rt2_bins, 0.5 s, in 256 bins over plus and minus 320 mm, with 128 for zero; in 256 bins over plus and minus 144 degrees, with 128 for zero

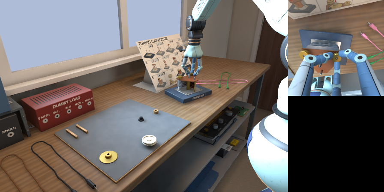R 475 -267 908, 0 0 -100, -62 -78 0, 19, tips 0 -17 145, 18 6 146, -13 11 145. Base. Camera -57 641 1234, 64 -65 -40, -72 -69 -3

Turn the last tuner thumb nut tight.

0 128 128 128 128 128 122 226 128 128 128 128 129 128 128 127 128 128 128 128
